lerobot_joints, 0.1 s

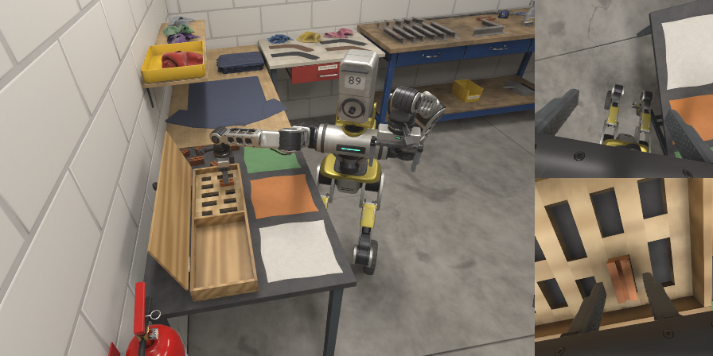R joints 118 -6 93 107 -117 -82 -34, 291 -498 888, 0 -1 -100, -90 -43 0, 48. L joints 150 5 -139 42 -25 115 -155, 444 139 1168, 0 0 -100, 0 -100 0, 110. Torso joints 232. Base. Camera 1338 53 1793, -74 -26 -62, -29 96 -5
{"right_j1.pos": 118.3, "right_j2.pos": -6.4, "right_j3.pos": 93.2, "right_j4.pos": 107.0, "right_j5.pos": -116.7, "right_j6.pos": -81.6, "right_j7.pos": -33.6, "right_grip.pos": 43, "left_j1.pos": 150.4, "left_j2.pos": 5.3, "left_j3.pos": -138.5, "left_j4.pos": 42.3, "left_j5.pos": -25.3, "left_j6.pos": 115.1, "left_j7.pos": -155.3, "left_grip.pos": 100, "t1.pos": 232.2, "forward.pos": 0.0, "left.pos": 0.0, "turn_left.pos": 0.0}

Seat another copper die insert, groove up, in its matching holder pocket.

{"right_j1.pos": 119.8, "right_j2.pos": -5.4, "right_j3.pos": 89.6, "right_j4.pos": 104.7, "right_j5.pos": -119.3, "right_j6.pos": -85.0, "right_j7.pos": -30.3, "right_grip.pos": 43, "left_j1.pos": 150.4, "left_j2.pos": 5.2, "left_j3.pos": -138.5, "left_j4.pos": 42.2, "left_j5.pos": -25.3, "left_j6.pos": 115.2, "left_j7.pos": -155.4, "left_grip.pos": 100, "t1.pos": 232.1, "forward.pos": 0.0, "left.pos": 0.0, "turn_left.pos": 0.0}
